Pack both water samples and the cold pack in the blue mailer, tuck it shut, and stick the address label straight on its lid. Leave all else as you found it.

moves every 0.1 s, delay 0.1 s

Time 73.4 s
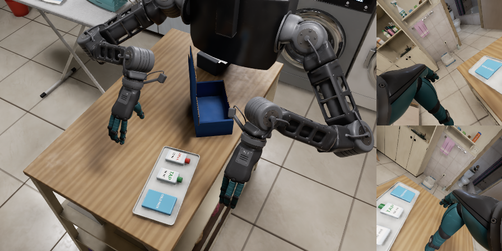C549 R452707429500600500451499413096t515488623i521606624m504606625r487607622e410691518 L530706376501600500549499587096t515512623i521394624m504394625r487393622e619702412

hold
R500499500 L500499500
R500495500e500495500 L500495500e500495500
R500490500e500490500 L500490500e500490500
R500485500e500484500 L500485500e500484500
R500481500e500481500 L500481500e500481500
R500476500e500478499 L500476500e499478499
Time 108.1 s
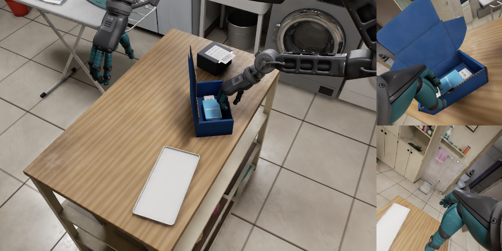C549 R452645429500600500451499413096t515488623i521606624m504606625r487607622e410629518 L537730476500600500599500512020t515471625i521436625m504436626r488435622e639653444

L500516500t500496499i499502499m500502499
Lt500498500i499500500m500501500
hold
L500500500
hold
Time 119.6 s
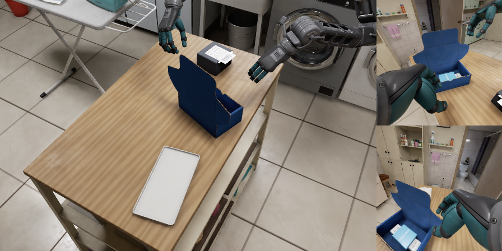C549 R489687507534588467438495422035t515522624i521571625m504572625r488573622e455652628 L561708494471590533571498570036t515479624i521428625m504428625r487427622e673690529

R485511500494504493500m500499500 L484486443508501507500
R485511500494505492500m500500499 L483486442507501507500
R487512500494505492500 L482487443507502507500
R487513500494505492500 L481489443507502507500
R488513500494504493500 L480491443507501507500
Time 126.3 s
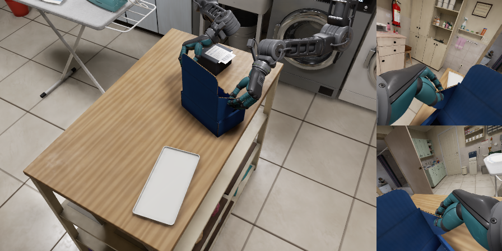C549 R496707503474564428406499534000t516540624i523552625m504552624r487550622e517703615 L535708457425564486482500598000t514459623i521446622m502447626r488448621e641699536

R503500499500497499500t501500500i500499500m500499500r501500500 L500500503500503500500t499500500i500501500m499501500r501500500e507498493
R508500498500493500500t500498500i500502500m500502500r500502500 L501500508500507500500t500502500i500498500m498498500r500498500e516496488
R514500497500487500500t500496500i500504500m500504500r500504500 L501500514500513500500t500504500i500496500m498496500r500496500
R520500496499483500500t499490500i501511499m500507499r500514500 L501501519500518500500t500511500i500488501m498482501r500488500
R521500496499482500500t499479500i499521498m500517500r500526501 L501502520500520500500t500521501i500480502m499481500r499477501
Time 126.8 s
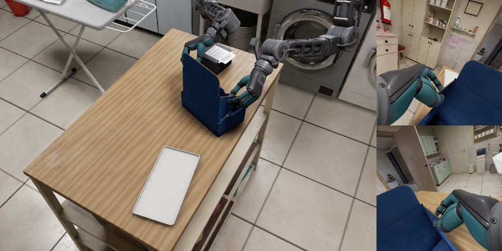C549 R500707502483564425402500522006t516536624i523559626m504555624r487553622e515703617 L535708461424564495494500600005t514462623i521440624m501443626r488445621e647698533

R518500495499482500500t499483501i499519498m500515501r500521500 L500502518500521499500i500474500m501487499r499481501
R514500493500481500500i498516497m500515501e478493511 L498503514500521499500i500478499m503492498r500489500
R508500493500482500500i497507498 L496503509501519500500t501504500i500485498m502496499r501496500
R504500492500486500500t500499500i497501499 L495501505501515500500i500493499m502497500
R498501501501487499500i498496500 L501501498500514499500i501500500
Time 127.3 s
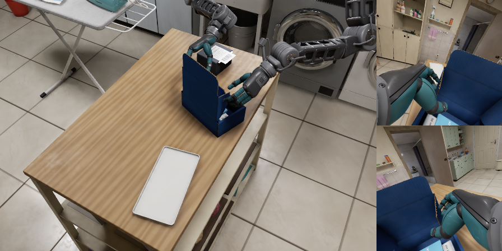C549 R508707499506564423400499491049t515518625i520587623m504575625r487576622e507701623 L534709469426564521527500596052t515482624i520406623m503424625r487424622e658690523

R491500515503485500500i499493501 L513501488499516497500i501505502
R481500526504483501500i500492501 L521501476498517495500i501509502
R473499528504483501500i500493501e448464538 L523499468498518495500i501509502
R466499524504483501500i502495501 L517498462498518496500i500508501
R461498518504482502500 L510497458498517497500i500508500
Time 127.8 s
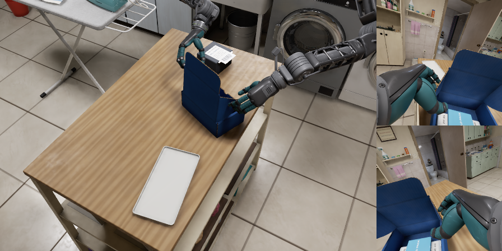C549 R501707508525568431406500466045t515517625i519578624m504576625r487576622e490691635 L542709460439569538552500585049t515482624i521413625m504423625r488423622e664677508

R459498511504482502500i502499501 L501497458498517496500i500509500
R457497503504482502500 L493497458498518496500i500507500
R465497499503486501500 L490497467498515498500
R480497498 L494498483498508499500
hold
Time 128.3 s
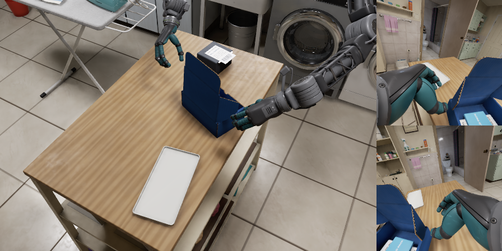C549 R483706511540573444419499441044t515517625i521576625m504576625r487576622e466666643 L542707442454573551574500567044t515482624i521423625m504423625r488423622e646668498

hold
hold
hold
hold
R503500492501497502500 L491499502499504499500
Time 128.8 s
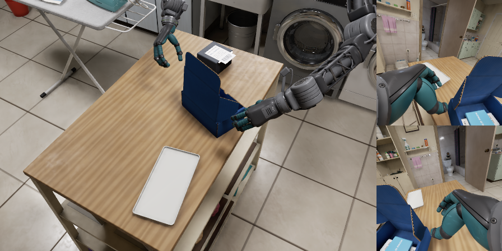C549 R483706512540573444419500441044t515517625i521576625m504576625r487576622e465664643 L542708442454573550574500567044t515482624i521424625m504423625r488423622e645667497

R506499484502494503500 L481498504497508499500
R507497478502492503500 L474496505496511499500
R508498479503492503500 L475496507496512499500
R513497476503488505500 L475496515495515498500
R517496472503484507500 L476495522493517498500
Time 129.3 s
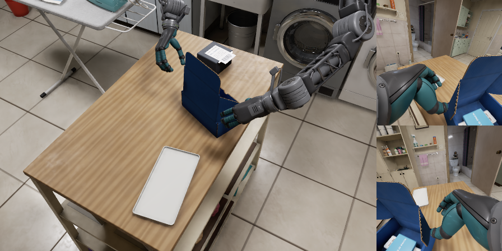C549 R486705504543577452426498432044t515517625i521576625m504576625r487576622e464667635 L533707444464576553584502555044t515482624i521424625m504423625r488423622e633664496

R520495476503481507500 L482496525492519498500
R521496483503481506500 L489497524493519498500
R519497486503481506500 L491497523494519499500
R518498486502482506500 L492498521494518500500t501501500
R519504495498487508500 L500504519492513504500
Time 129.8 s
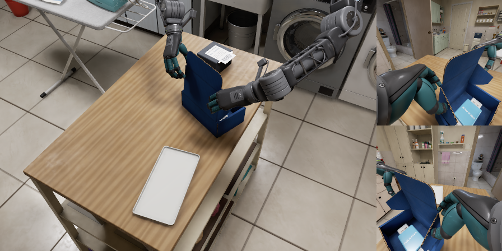C549 R497704494546585472455495411044t513517625i521576625m504576625r487576622e462667618 L525705457484584551597505522045t513483624i521424625m504423625r488423622e621659497

R520511506494493511500t502500499 L511511518491507508500
R521518514492496513500t503500499 L518518518491504511500t503499501
R519519512492497513500 L516519516490503512500
R515520509492497513500t503501500e511514512 L512520512490503512500t503498500e532523511
R514521509493497512500e511513510 L512521511491503510500t502498500
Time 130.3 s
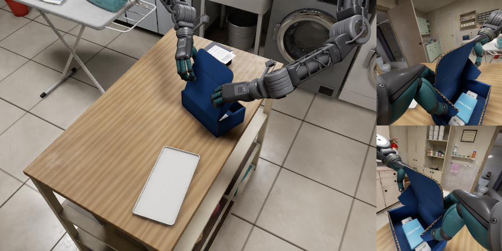C549 R505711497530589465466475409046t515516624i521577625m504576625r487576622e465672622 L531712464474589538597524510046t515484625i521423625m504423625r488423622e637671501

R512519511499496505500t500503500i500498500r500495500 L513519508496504502500t502497500
R510516513506496498500t499508500i500495500m500498500 L514515507500504494500t501497500
R508513513510495494500t499507500 L515512504503505489500i500502500
R508513514511494494500t501505500i499493499 L517510506503504488500
R507514512510492499500t502502500i500497499m500498500 L521503517500499490500i499503500
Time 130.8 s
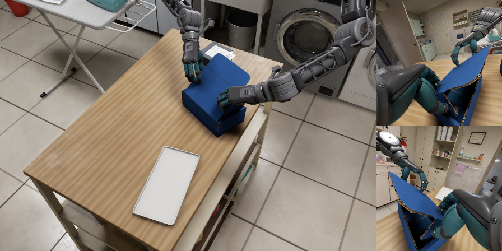C549 R510718503532591472473480406041t514520624i521576626m504576625r487572622e465672623 L538719467482591538598519503045t516483625i521423625m504423625r488423622e640673501

R506515510507490504500t502501500m500499500 L526495529497493494500t500498500i500501500m501502500
R506515507506490506500t501502500i500499500m500496500r500499500 L528495536495490496500t500499500
R504513506505491505500t501501500i500500501 L522499534496491498500i500499500
R502510502504492504500t500497500i500503501m499500500r500505500 L516503529497493498500t500501500m500499500
R501510501503493504500t500496500m500502500r500506500 L515506527497493498500
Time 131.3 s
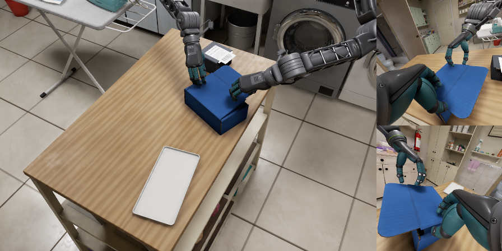C549 R512723507529595485489488401038t515521624i521573625m504575625r488572622e462668620 L549719481486594531599510514042t516481625i521424625m504424625r488423622e659674504

R501509501503495503500r500508500 L513505522498495499500
R501505501502497501500 L507502512499497500500
Rm500501500r500506501
Rm500501501 L500500499
Rr499504501 Lm500501500
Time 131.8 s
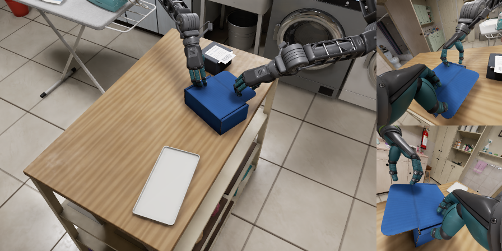C549 R512725507526596490496490401044t515517624i521576626m504576625r488577621e462667618 L553721487486595527598509520044t515482625i521424625m504423625r488423622e668674507

R501503500501499500500 L502501502500500499500
R502504501502497501500 L507506511499497499500
R503505502503494503500 L514513522497494498500
R504506503504492504500 L518517530496492498500e525502514
R505507504504491504500r500502501 L516518529496492498500
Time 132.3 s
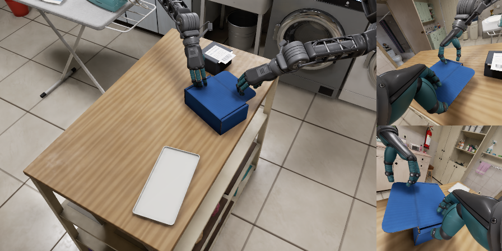C549 R512725507523597492501492400044t515517624i521576626m504576625r487579621e461667617 L556724493487596524597507525043t515482625i521424625m504424625r488423622e671675509

R504507504503494502500r500501501 L508523522495490497500
Rr500500501 L499531516494488496500
Rm501501502 L494535512494486495500
Rr500499500 L494529509494486494500
L502501511494486494500r499497501
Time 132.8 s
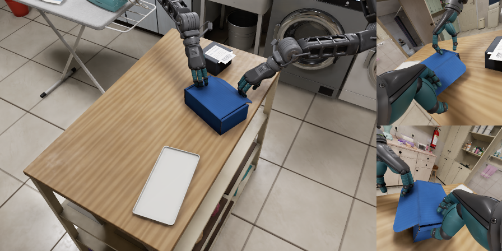C549 R512725508519598494508493401044t515517624i521576626m504577625r487579622e461665615 L557736501488599511590506543043t515482625i521424625m504425625r488427621e675681518

Rr501498500 L513477518494486494500m499497501r499496501
Rm501501502r501498500 L521464523494486495500m499497501r499496500
R502504502504499499500 L523462523494486495500r500498500
R494490494508497502500r500498500 L518466518496491496500r501500500
R484475482513495506500 L511469510
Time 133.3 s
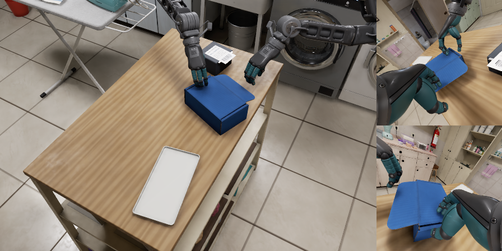C549 R512725508520598496509495401044t515517624i521576626m504577625r488578622e461665615 L564723509495600498578505562044t515483625i521424625m504423626r487422622e676687526

R477467462515494509500 L504473501m500501500r500501500
R478471453514495508500 L501478499
R488484467509496505500m499499499 L500488500e497497493
R496494487 L500496501
R499500500501500501500 L500500501
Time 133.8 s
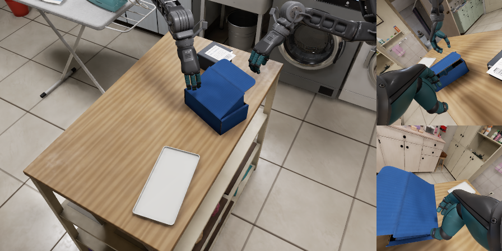C549 R503713493508598518517516403044t515517624i521576626m504577626r488577622e462662593 L566713511497600497578505563043t515483625i521424625m504424626r487423622e676685524

hold
hold
hold
R503505491505498504500t500494501i500506500m500506500r500506499 L501504503498500503500t500494500i500506500m500506500r500506500
R506510482511495507500t500483501i500518500m500517500r500518499 L502507507495500507500i500510500r500510500
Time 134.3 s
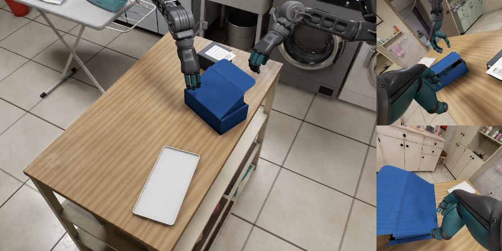C549 R503713493507598518516517403044t515517624i521576626m504577626r488577622e462662593 L566713511496600497578505563043t515482625i521424625m504424626r487423622e676685524

R510511475514494509500t500477500i500525500m500526500r500527500 L504509509493500509500i500505500m500506500r500505500
R508512477515494509500t500479498i500520499m500523499r500520500 L502509507494500508500t500495500i500505500m500505500r500505500
R507511477514494510500t500486497 L493509499496500505500t500498500i500501500m500501500
R508511478513494509500t500493498i500505498r500505499 L485509490t500490498i500507499m500503499
R508510487508496506500i500503499 L482508486t500496499i500502499
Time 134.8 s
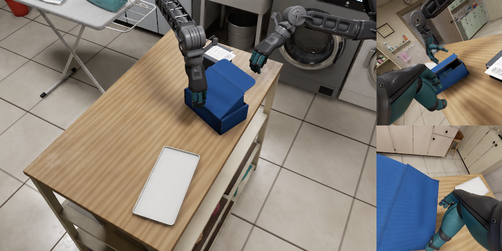C549 R507719483490591541521542412096t515490623i521603625m504606625r488604622e474661571 L565717512485598488576519562027t516475625i521433625m504432626r487433622e682686530

R507509499503499503500 L484508488t500491498i500505499m500504499
R504507505r500501500 L487509491499500502500t499503501i500498501m500500501
R503504503 L489511492498500503500m500499501
R502502501 L490512492497500504500
L489512491497500504500t500502500
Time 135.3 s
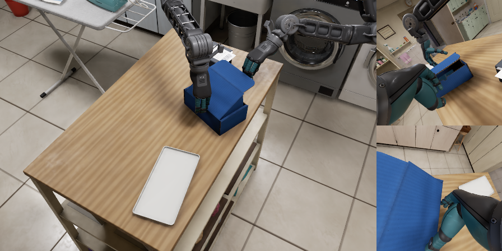C549 R508722482485588545520547414096t515488623i519606624m504606625r488607621e479661565 L558722507483597486576522561021t515472624i521435626m504436625r487433622e676689530

L487512489i500499500m500496500
L484510487500500500500m500495501
Ri504498501 L482505485505500494500m500494501
L482501484510500488500m500494501e464497474
R503502501500502499500i505498501 L482497484512500484500
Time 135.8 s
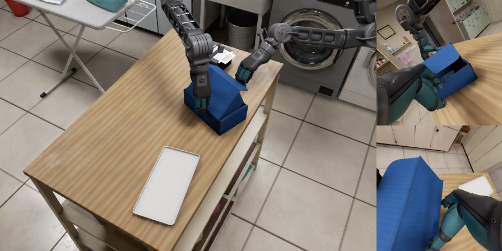C549 R508722482485588545520547414096t515488623i518607624m504606625r488607621e479661565 L551726501484598487576520562023t515473624i521434626m504435625r487433622e670691529

R504504502499504499500 L484496486513500483500
R505506503498505498500i505498501 L490498493512501484500m500496501
R505507504497505498500t502501501 L498501498512501485500
R504509505495504498500t503502501 L503504502511500485500
R504510506494503498500 L504504502510500486500
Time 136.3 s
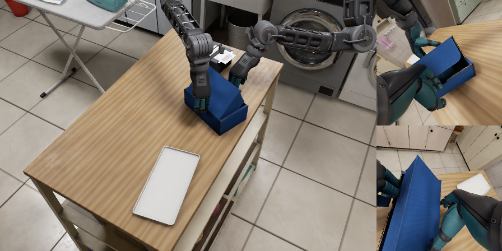C549 R509723482490590542513543411096t513485622i521605624m504606625r488607621e479662567 L547726498510599508577487562025t515473624i521434626m504432626r487433622e652688518

R504511506494504498500t503504501e492505513 L502502501507500491500m500498500
R504512506494504498500t503505502 L502500501
R504512507494505499500t502507502 L503499503
R505512507494505499500t503508502 L506498505m500498500
R505513507493505499500t503509503i502499500 L511497509499500501500
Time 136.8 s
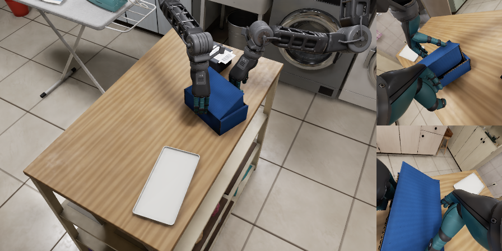C549 R510726483494594533506534406096t514483621i522606624m504606625r488607621e475664572 L549727500520597516575474561024t515473624i521434626m504434625r487433622e647688516

R505514507492505499500t504510503 L515495512497500504500
R505513507493504499500t504510503 L519496514495500507500
R505513507495502499500t503508502 L521497516493500508500m500501500
R503509504496500499500t502507502i500501500 L518495516493501508500m500502500
R501503502t502505501i500503499 L514490512494501508500
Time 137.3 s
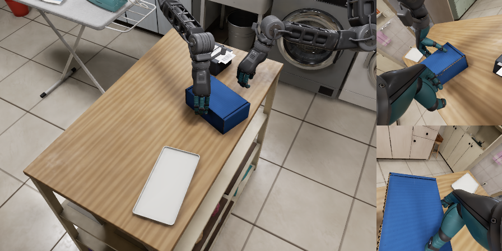C549 R511730484498597523500523403096t516490623i523603625m504606625r488607621e473667578 L556725505511599508577487563025t515473624i521434626m504432625r487433622e658689520

R499489500t501503500i500503499 L511487508496500506500
R497474498500500500500t500502500i500503499 L508484506498499504500
R496457496t499498500i499503499 L504479503499500502500
R498451497t498496500i499501500 L502478502499500501500e501494493
R500465499t499496500i499500500 L502485501
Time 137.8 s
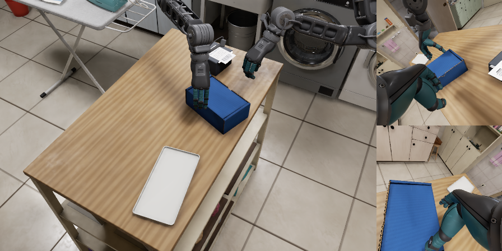C549 R511716483498598522501522402096t516490623i522606624m504606625r488607621e470663578 L560716509502600502578497563024t515473624i521434626m504433625r487433622e667687521

R500485500
R500499501501500500500 L500500500
hold
hold
hold
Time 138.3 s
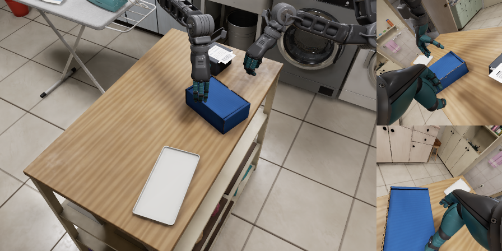C549 R511712483498597522501522403096t516488623i521606624m504606625r488607621e470662578 L560715509502600502577497563024t515473624i521434626m504433625r487433622e667686520

B501500500
B509499500
L500500500 B524497500
B541496500
B551495500
B552495500
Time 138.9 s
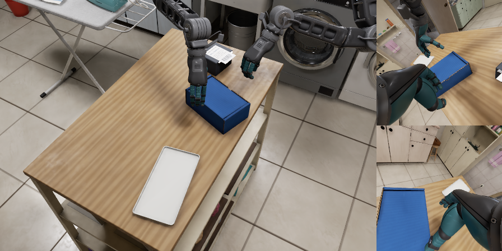C549 R505712474498597522501522403096t516488623i521606624m504606625r488607621e463662566 L555715500502600502578497563024t515473624i521434626m504433625r487433622e660686509

B544496500
B530497500
hold
hold
hold
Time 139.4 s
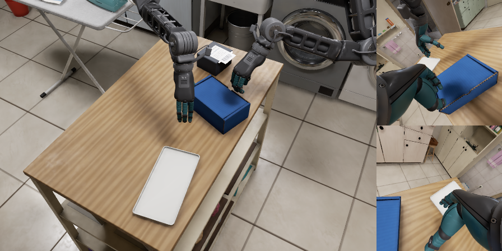C549 R497712459498597522501522403096t516488623i521606624m504606625r488607621e456662554 L546714485502600502578497563024t515473624i521434626m504433625r487433622e653686497

hold
hold
R500500500
hold
hold
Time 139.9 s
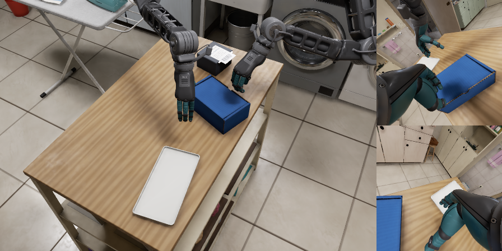C549 R497712461498597522501522403096t516488623i521606624m504606625r488607621e457662555 L547715486502600502578497563024t515473624i521434626m504433625r487433622e654686497

L502502507501506504500t500503500i500497500m500497500r500497500
L504504515502512509500
L506505521503515511500m500498500
L504505522503515512500
L503505521503515512500
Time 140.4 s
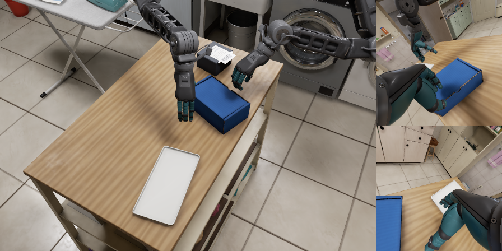C549 R498712460498597522501522403096t516488623i521606624m504606625r488607621e457662555 L548716492492600505586505550030t515476624i521431626m504431625r487430622e662684499

L503506521504515512500
L503507521504515512500
L502507521503515512500
L501507521503515512500
L501507521503515512500
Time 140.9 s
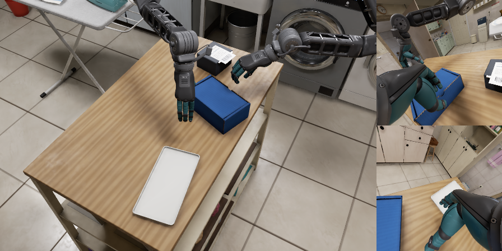C549 R497712460498597522501522403096t516488623i521606624m504606625r488607621e457662555 L548719503474595514594522527030t515476624i521431626m504431625r487430622e674678501

L500507521503515511500
L501508521504515511500
L500507521504515512500
L501507519503515511500
L501507516502513509500e490483476
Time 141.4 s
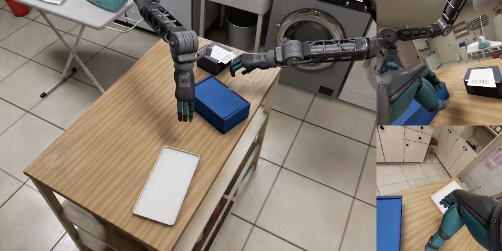C549 R497712460498597522501522403096t516488623i521606624m504606625r488607621e457662555 L548722515460587529591542502030t515476624i521431626m504431625r487430622e675669493

L501506511502509507500e492491486
L501505511502508506500e496504501
L500505512502509506500e500515513
L500506516502512509500e500526524
L500507519503514511500
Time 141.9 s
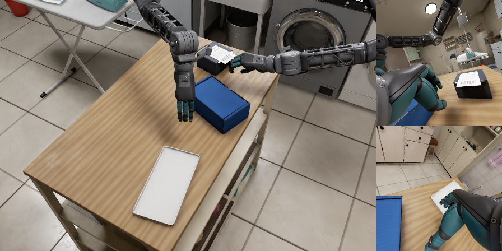C549 R497712460498597522501522403096t516488623i521606624m504606625r488607621e457662555 L548725521455580539584553488030t515476624i521431626m504431625r487430622e673672494

L500507521503515512500
L500507520503515512500
L501507520503515512500
L501508519503515512500
L500508519503515511500
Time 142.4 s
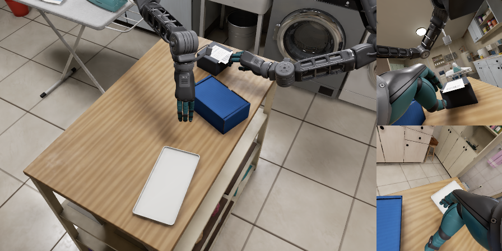C549 R497712460498597522501522403096t516488623i521606624m504606625r488607621e457662555 L548728531452569554568568473030t515476624i521431626m504431625r487430622e670682503

L499507517503515511500
L498507515503515511500
L498506511502514510500
L498503507501509506500
hold
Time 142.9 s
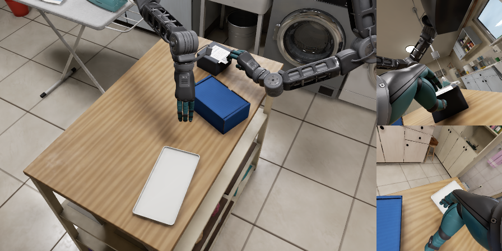C549 R497712460498597522501522403096t516488623i521606624m504606625r488607621e457662555 L547731539455557568546581463030t515476624i521431626m504431625r487430622e659690507

hold
hold
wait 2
Rt499513501i500492501m500491500r500491500 L493500504t500495500i500506500m500505500r500505500e494501498
Rt499516501i500488501m500487500r500487500 L485499509e488504499
Rt500514500i500486500m500487500r500487500 L483499511t500495500i500506500m500505500r500506500e486505501
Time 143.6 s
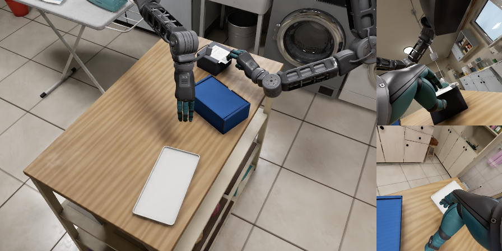C549 R498712460498597522501522403096t515491624i521604625m504604625r488605621e457662555 L547731540455557569545581462028t515475624i521432626m504432625r487431622e657691506

Rt500512500i500488500m500487500r500487500 L487499510t501500500i500502500m500501500e490505502
Rt500513500i500487500m500488500r500487500 L494500506t501495499i500504499m500502499e494503501
Rt500514500i500487500m500488500r500488500 Lt500498500i500501500m500502500e497501500
Rt500512500i500488500m500488500r500488500 Lt500496499i500503499m500502499
Rt500510500i500488500m500488500r500488500 L500500500t500492498i500505498m500503499
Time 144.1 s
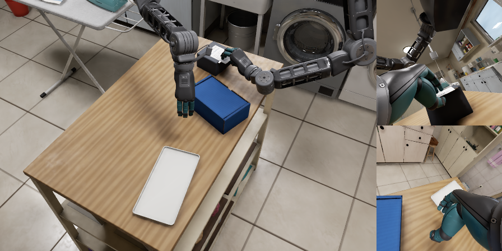C549 R497712460498597522501522403052t515515624i521581625m504583625r488583621e457662555 L541731544455557569545581462015t516468624i521439625m504437625r487437622e653692506

Rt500500499i500499500m501500500r500494500 Lt500501500i500499500m500500501
Rt501510498i500493499m500498499r500495500 Lm500499501
Rt500501500i500498500m500499500
Rt501512498i499491498m500494499 L500499501t500502501
Rt499498501i500500501m500497500r500499500
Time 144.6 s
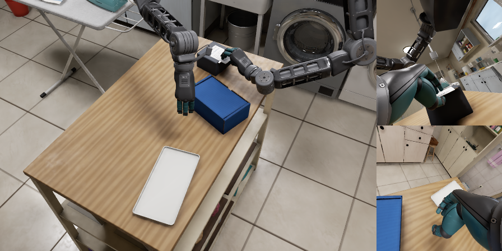C549 R497712460498597522501522403031t515526623i521569625m504573625r488571621e457662555 L541730544455557569545581462016t515469624i521438625m504438625r487437622e653692507

Rt500501500i500499500m500500501
Rt500509498i500495499m500498500 L500500500501500500500
Rt500501500i500499500m500500501
Rt500495501i500503501m500498500
R500499505500499500500 Lt500495500i500505500m500505500r500505500
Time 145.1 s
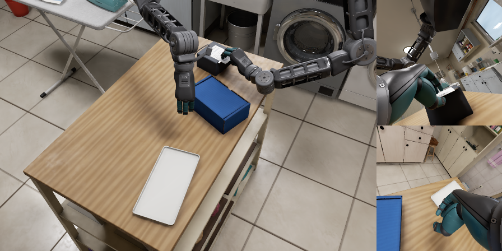C549 R497712460498597522501522403019t516533622i521564624m504570625r488570621e457662555 L541730544455557569545581463016t515469624i521438625m504437625r487437622e653692507

R502498514500496500500
R502497521500494499500 L501498499t500495500i500505500m500505500r500506500
R503497524500493499500 L503493498t500495500i500505500m500506500r500506500
R503497523500493499500 L505486495t500496500i500505500m500505500r500506500
R505498524500492499500 L507479494t500496500i500505500m500506500r500505500
